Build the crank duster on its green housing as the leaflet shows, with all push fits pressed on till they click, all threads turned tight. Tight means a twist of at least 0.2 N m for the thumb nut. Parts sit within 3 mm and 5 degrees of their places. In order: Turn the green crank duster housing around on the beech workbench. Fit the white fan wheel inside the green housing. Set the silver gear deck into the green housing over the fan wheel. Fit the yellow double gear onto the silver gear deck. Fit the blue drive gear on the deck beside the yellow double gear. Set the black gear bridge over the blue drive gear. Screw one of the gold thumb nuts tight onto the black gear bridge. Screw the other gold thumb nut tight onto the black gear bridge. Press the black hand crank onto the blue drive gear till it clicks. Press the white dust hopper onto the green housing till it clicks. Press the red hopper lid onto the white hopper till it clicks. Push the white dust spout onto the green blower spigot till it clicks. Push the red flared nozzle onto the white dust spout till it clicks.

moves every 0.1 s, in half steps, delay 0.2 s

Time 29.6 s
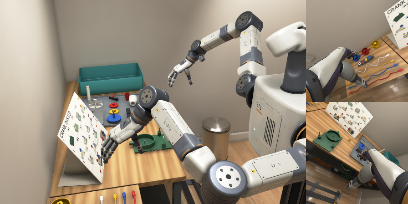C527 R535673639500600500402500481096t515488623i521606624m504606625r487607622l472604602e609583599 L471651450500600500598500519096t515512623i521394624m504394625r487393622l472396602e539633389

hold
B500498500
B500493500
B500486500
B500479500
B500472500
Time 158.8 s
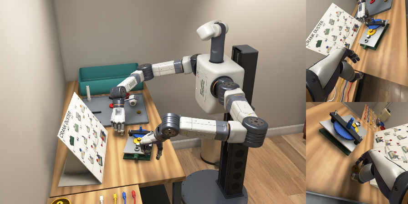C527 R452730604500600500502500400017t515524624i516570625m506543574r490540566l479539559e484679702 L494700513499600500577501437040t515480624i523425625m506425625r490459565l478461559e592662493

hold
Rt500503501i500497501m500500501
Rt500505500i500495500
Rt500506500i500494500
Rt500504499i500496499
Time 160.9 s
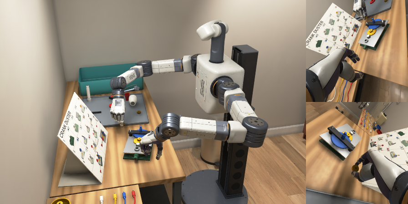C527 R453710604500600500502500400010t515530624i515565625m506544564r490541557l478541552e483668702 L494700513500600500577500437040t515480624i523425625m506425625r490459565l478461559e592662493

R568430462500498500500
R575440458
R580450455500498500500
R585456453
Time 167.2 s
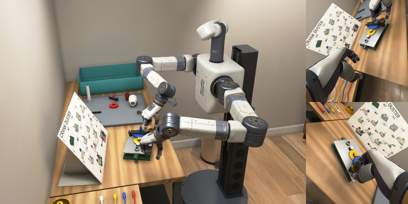C527 R492712582499600501422500437018t514524625i515570625m506544570r490540563l479539558e482657678 L494700513500600500577500437040t515480624i523425625m506425625r490459565l478461559e592662493

R500500500499410499500m500500502r500500502
R499500499499416499500m500500502
R499500499499420499500
R499500499499420499500
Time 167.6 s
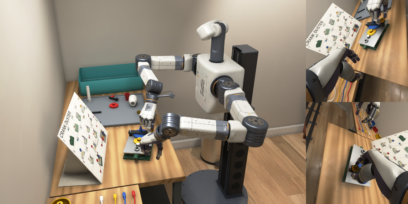C527 R492712582499600501481501402018t514524625i515570625m507544573r490540566l479539560e482660687 L494700513499600500577501437040t515480624i523425625m506425625r490459565l478461559e592661493

R499500499499416499500
R499500499500412500500
R500500500500402500500
R501500499500400500500t501506500i500495500
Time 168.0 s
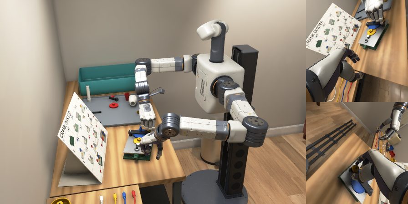C527 R492712582500600500540500408018t514524625i515570625m507544574r490540566l479539560e482668682 L494700513500600500577500437040t515480624i523425625m506425625r490459565l478461559e592661493

R501500499499428499500
R501500499500462500500t500506500
R500500503501490501500t500500499i500495500
R501500501500510500500t500503499i500497499
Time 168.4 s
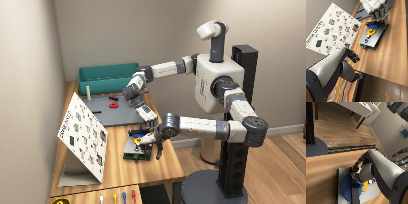C527 R492712581501600500584499446012t515527625i515566625m507544574r490540566l479539560e484671670 L494700513500600500577501437040t515480624i523425625m506425625r490459565l478461559e592661493

R500502500500528500500t501508498i501492498m500500499r500500498l500500499
R499502501499548501500t501514497i502489497m500500497r500500497l501500497
R499500501500574503500i501489497e488486563
R499500501500592500500t502513497i501488497m500500497r500500497e487454570
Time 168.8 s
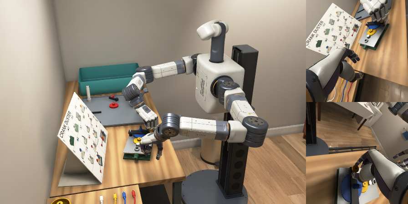C527 R492712581501600500578500437011t515528624i516564625m507544573r490540565l479539559e483672675 L494700513499600500577501437040t515480624i523425625m506425625r490459565l478461559e592661493

R500500500499592499500m500500497r500500497l500500498 Le500502500
R500500500499586499500m500500497l500500498
R500500500500580500500i502487496m500500497r500500497l500500498e499464518
R500500500500580500500m500500497l501501498e499508504
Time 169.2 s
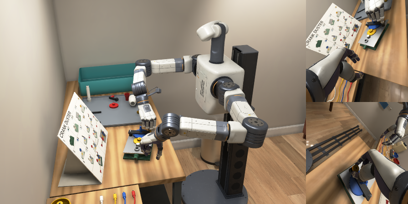C527 R492712582500600500525500403009t514530624i515565625m507544569r490540561l479539556e481661687 L494700513499600500577501437040t515480624i523425625m506425625r490459565l478461559e592662493

R500500500500584500500m500500497r500501497l500501498e500528492 Le500500500
R500500500500588500500
R500500500500598500500i502488496m500500497l500501498
R500500500500606500500m500501498r499501498
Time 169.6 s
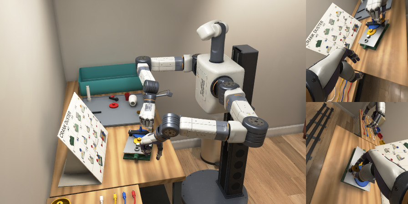C527 R492712582500600500466500406009t514530624i515565625m507544565r490541558l479540553e482663685 L494700513500600500577500437040t515480624i523425625m506425625r490459565l478461559e592662493

R499500499501610501500
R499500499501612501500e520494399
R500500500501612501500m500500499r500502499l500501499e527492397
R500500500503612500500e535482401 Le501500499
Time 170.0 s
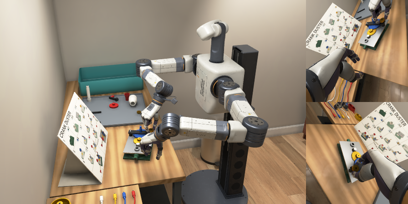C527 R492712582500600499410500456010t514529624i516564625m507545563r490541556l479541552e484662668 L494700513500600500577500437040t515480624i523425625m506425625r490459565l478461559e592662493

R500500500503612500500e539464408
R500500500503596500500t502507498i501494498e536472427
R500498500503564500500t500501500i500499500m500500501r500499500
R500500500501528499500t500498500i500502500l500499501
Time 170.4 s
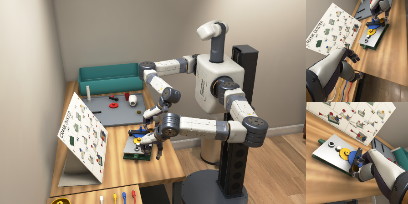C527 R492712581499600499406500534010t514529624i516564625m507545562r490543556l478542551e491657650 L495700513500600500577500437040t515480624i523425625m506425625r490459565l478461559e592662493

R500500500500504500500t501496500i500504500
R501500501500484500500
R501500501500468500500i500502500
R500500500500446500500t500498500m500499505r500499502l500500502e483480536
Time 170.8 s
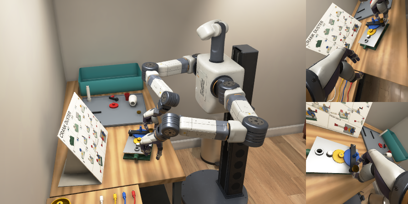C527 R492712581500600500413500550015t514526624i516567625m507545563r490542556l478541551e492658648 L494700513500600500577500437040t515480624i523425625m506425625r490459565l478461559e592661493

R499500501500416500500m500500506r500498506l500499503
R499500501500396500500t500499500i499501500m500500506r500499505e465500585
R499500501500390500500m499500506l501499505
R500500500500390500500r500500502l501499504
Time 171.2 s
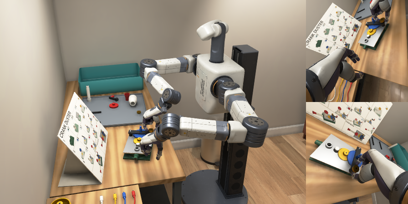C527 R492712581500600500400500503017t514524624i516569625m507544568r490540560l478540554e487655660 L495700513499600500577501437040t515480624i523425625m506425625r490459565l478461559e592662493

R500498500500388500500r500500502l501499504
R501500501499392499500m500500502r500500502l500500502e485510590
R500500500499400499500r500500502
R500500500499406499500r500500502l500500501
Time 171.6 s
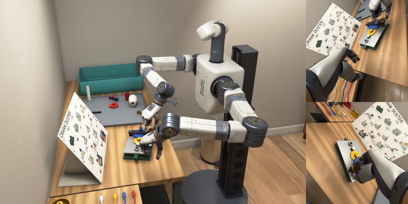C527 R492712582499600501429500430018t514524624i515570625m506544573r490540563l479539558e482657680 L494700513499600500577501437040t515480624i523425625m506425625r490459565l478461559e592661493

R499500499499414499500r500500502
R497500497499420499500
R499500499500420497500r500500501
R500500500500418497500
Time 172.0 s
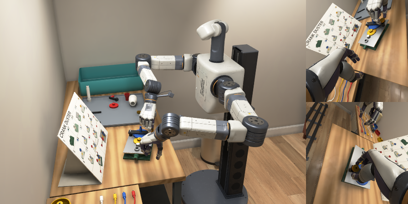C527 R492712582499600500489500401018t514524624i515570625m506544574r490540565l478539560e481659687 L494700513500600500577501437040t515480624i523425625m506425625r490459565l478461559e592661493

R500500500499416499500e503554467
R499500499500408500500
R499500499500398500500t501501500
R501498499500412500500t501505500i500496500
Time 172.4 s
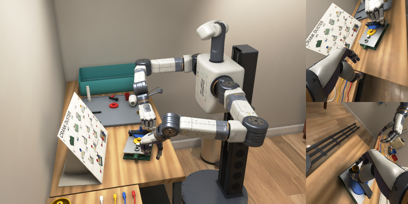C527 R492712582500600500547500412018t514524624i515570625m506544574r490540566l478539560e482669681 L495701513500600500577500437040t515480624i523425625m506425625r490459565l478461559e592662493

R503500500500444500500
R501500501499474501500t500505500
Rt500499500i500496500
hold
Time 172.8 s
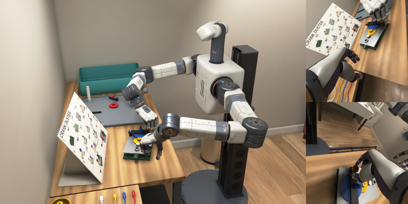C527 R492712581501600500586500448013t515527625i515567625m506544574r490540566l478539560e484672670 L494700513499600500577501437040t515480624i523425625m506425625r490459565l478461559e592662493

Ri500499500
R499502499t500506499i500497499
R497502500500504500500t501511498i501492498m500500497r500500497l501500497
R499500501500510500500t501515497i502489497
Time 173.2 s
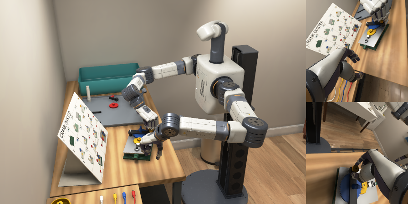C527 R492712581500600499586500450013t515526624i515565625m506544574r490540566l478539560e484672670 L495700513499600500577501437040t515480624i523425625m506425625r490459565l478461559e592662493

R500500500500522500500t501512497i502489497m500500497r500500497e495492520
R500500500500536500500t501512497i502487497m500500497r500500497l501500497
R500500500500558500500m500500497
R500500500500586500500m500500497r500500497e488478566
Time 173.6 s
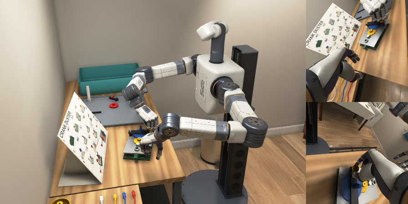C527 R492712581500600500580500440009t515529624i516565625m506544571r490540563l479539557e483671674 L494700513500600500577501437040t515480624i523425625m506425625r490459565l478461559e592661493

R500500500500594500500t502513496i501488496m500500497r500500497l500500498e490452564
R499500501500588500500
R500500500500582500500i501489496m500500497r500501497l500501498
R500500500499580499500e499472516
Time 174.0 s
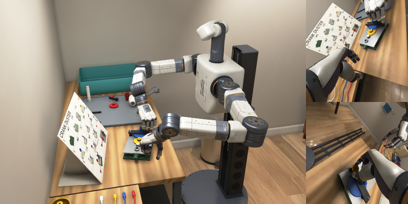C527 R492712582500600500532500405009t514530624i516565625m506544567r490540559l479539554e482663686 L494700513499600500577501437040t515480624i523425625m506425625r490459565l478461559e592661493

R500500500499582499500t502512497i501488497m500500497l500501499e499516499
R500500500500584500500
R499500499500592500500t503512497m500501498r499501499l500501499e501508460
R499500499500602500500
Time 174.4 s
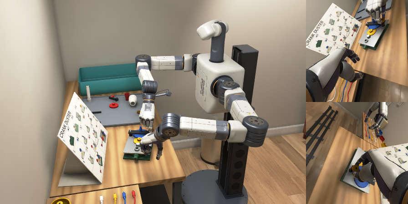C527 R492712582500600500473500404009t514530624i515565625m506544564r491541557l479540552e482662686 L495701513500600500577500437040t515480624i523425625m506425625r490459565l478461559e592662493

R499500499500608500500
R499500499501610501500t501512497r500502499l500501499e516494406
R499500499503612500500
R500500500503612500500e529494398
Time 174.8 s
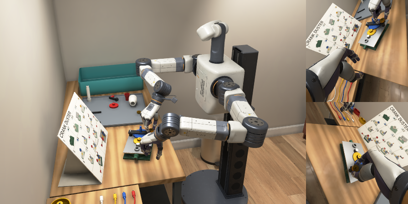C527 R492712582500600499415500447010t516529624i515565625m506545562r490542556l478541551e483662671 L494700513499600500577500437040t515480624i523425625m506425625r490459565l478461559e592662493

R500500500503612500500e538478404 Le500498500
R500500500501608501500t501511497i501491497e539462414
R500500500501580501500t501504499i501497499e530476441
R500500500500546500500t500499500i500501500
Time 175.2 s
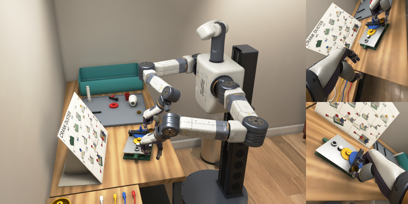C527 R492712582500600500403500525010t515529624i515564625m506545562r490543556l478542550e490658651 L494700513500600500577500437040t515480624i523425625m506425625r490459565l478461559e592661493

R499500501500514500500t500497500i500503500
R500500500500492500500t501495500i500504500
R500500500500474500500
R500500500500458500500m500500502r500499501l500499501
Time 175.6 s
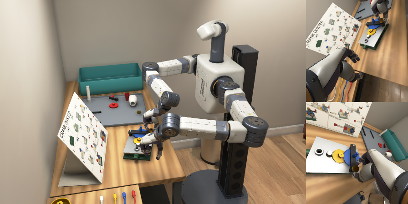C527 R492712582500600500414500551014t514527625i515567625m506545562r490543556l478542550e492657648 L494700513500600500577500437040t515480624i523425625m506425625r490459565l478461559e592661493

R500500500500432500500t500499500m500499506r500499502l501497503e479476546
R500502500501406499500m500498507r500498506l500499504e470484570
R500500503501392499500m500499507r500499504l501499506e464510592
R500500503499390499500m500500503r500499506l500499505
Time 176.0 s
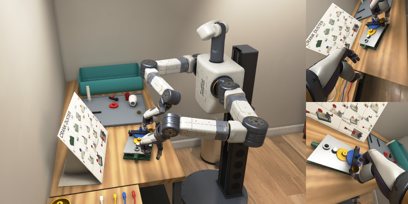C527 R492712581500600500401500513018t515523624i515569625m506544566r490542557l478540552e488654658 L494700513499600500577501437040t515480624i523425625m506425625r490459565l478461559e592662493

R500500500499390499500m500500502r500499505l500500503
R500500500499388499500m500500502l500500502e482502595
R500500500499396499500
R500498500497402500500m500500502r500500501
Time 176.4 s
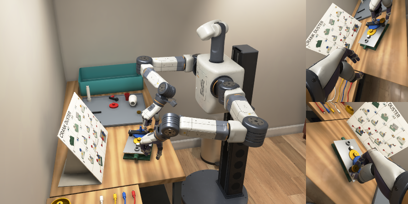C527 R492712582500600501422501438018t515523625i515569625m506543571r490540564l478540558e482656678 L494700513499600500577501437040t515480624i523425625m506425625r490459565l478461559e592662493

R499498499499410499500m500500502l501500501
R499500499499416499500m500501502
R499500499499420499500
R499500499499420499500
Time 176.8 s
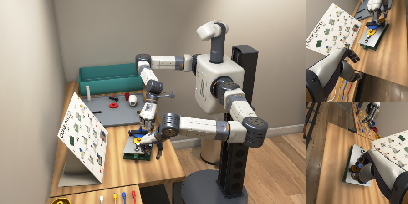C527 R492712582499600501481501402018t515523625i515569625m507543573r490540566l479540559e482659687 L494700513499600500577501437040t515480624i523425625m506425625r490459565l478461559e592662493

R499500499499420499500l500499500
R500500500500416500500
R500500500500404500500
R501500499500400500500t500506500i500496500
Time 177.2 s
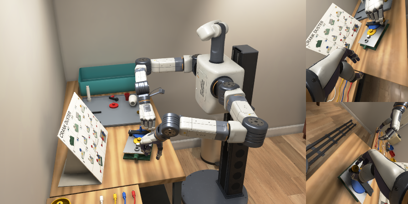C527 R492712582500600500539500408018t515523625i515569625m507544574r490540566l479539559e482667683 L494700513500600500577500437040t515480624i523425625m506425625r490459565l478461559e592662493

R501500499500426500500
R500500500500460500500i500496500
R500500503500488500500t499500500i500496500
R501500501500508500500t500501500i500499500
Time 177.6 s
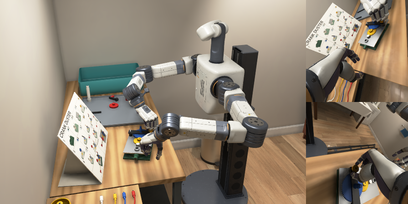C527 R492712581500600500584500446013t516527625i515566625m507544574r490540566l479539559e484671670 L494701513500600500577500437040t515480624i523425625m506425625r490459565l478461559e592662493

R500502500500526500500t500506499i500495499m500500499r500500499
R499502499501544501500t501511497i501490497m500500497r500500497l500501498e493494543
R499502501501570501500t502514496i502488496l501500497
R500500500499592501500m500500497r500500497l501501497e488462571
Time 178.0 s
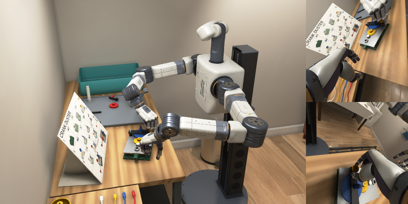C527 R492712582501600500578499437011t515528625i515565625m507544574r490540565l479539559e483671675 L494700513499600500577501437040t515480624i523425625m506425625r490459565l478461559e592662493

R500500500497594500500t501513496i501487496m500500497r500500497l501501497e491442560 Le500504500
R500500500499586499500i501487497m500500497r500500497
R500500500500580500500t501513497m500500497r500500497l500500498e499454518
R500500500500580500500m500500497r500500497l500500498e499496507
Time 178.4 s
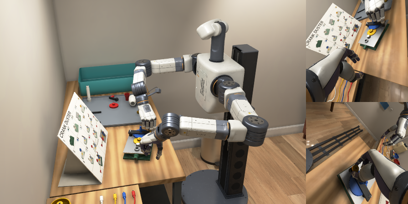C527 R492712582500600500526500403010t515530624i515565625m507544570r490540561l479540555e481661687 L495700513500600500577500437040t515480624i523425625m506425625r490459565l478461559e592662493

R500500500500582500500e501538493 Le500496500
R499500501500588500500i502487496m500500497r500501498l500501498e502548474
R499500499500596500500
R499500499500604500500i502487496m500500497r499501498
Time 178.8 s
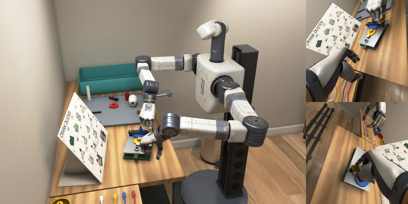C527 R492712582500600500468500405009t514530624i515565626m507544567r491540558l479540553e482665685 L494700513499600500577501437040t515480624i523425625m506425625r490459565l478461559e592661493

R500500500500610500500
R500500500500610500500m500501498r499501499l500501499e521492402
R500500500501612501500e526474399
R500500500503612500500e533460400 Le499498499
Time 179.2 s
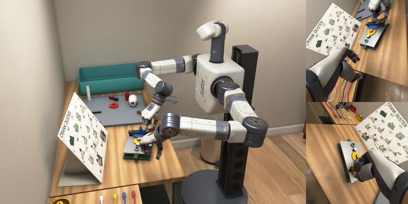C527 R492712582500600499411500454010t515529625i515565625m507544563r490541557l479541552e484666669 L494700513499600500577501437040t515480624i523425625m506425625r490459565l478461559e592662493

R500500500501610499500r500502499e536460408 Le500502500
R500500500500598500500t501508498i501492498r500501500e536462427
R500500500501564501500t500501500i500499500r500499500
R500500500501530501500t500498500i500502500
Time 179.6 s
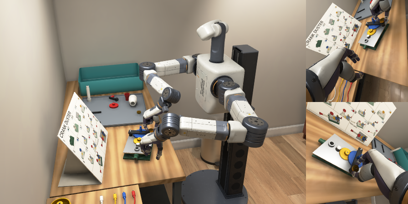C527 R492712582500600500406500533010t515529625i515565625m507545563r490543556l478542551e491658650 L495701513500600500577500437040t515480624i523425625m506425625r490459565l478461559e592662493

R500500500500504500500t500496500i500504500r500499500
R499500501500486500500t500496500i500504500
R499500501500468500500
R500500500500448500500t501498500i500501500m500499505r500499504l500499501
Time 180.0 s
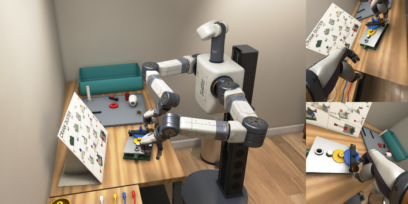C527 R492712581500600500413500550015t514526625i515568625m507545563r490541556l478542551e492657648 L494700513500600500577500437040t515480624i523425625m506425625r490459565l478461559e592662493

R500500500499420499500m500499506l501498505e475476556
R500500500499398499500m499500506r500499507l500498504e466500580
R499500501500390500500m499500506l501498504
R500500503500390500500m500500502r500500504l501498503
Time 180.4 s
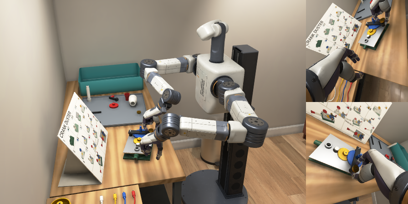C527 R492712581500600500400500506018t515524625i515570625m507544567r490540560l478540554e487655660 L495700513499600500577501437040t515480624i523425625m506425625r490459565l478461559e592662493

R500500500499388499500m500500502r500500502
R501500499499392499500m500500502r500500502l500500502
R500500500499398499500m500499503e491504574
R500498500499406499500m500500502
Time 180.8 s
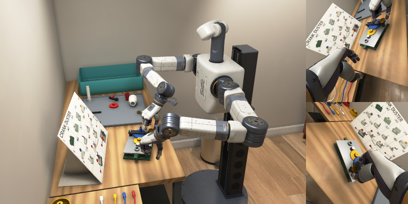C527 R492712582500600501428500431018t515524625i515570626m506544571r490540565l479538558e482657679 L494700513499600500577501437040t515480624i523425625m506425625r490459565l478461559e592662493

R499498499499414499500m500500502l500501501
R499498499499418499500
R499500499499420499500
R497500500499420499500
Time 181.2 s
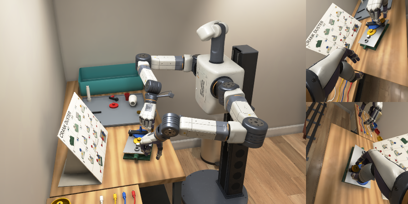C527 R492712582500600501487501401018t515524625i515570626m506543574r490540566l478539559e482659687 L494700513499600500577501437040t515480624i523425625m506425625r490459565l478461559e592662493

R500502500499418499500
R500502500500412500500
R500500500500400500500
R501500499500408500500t500506500i500495500
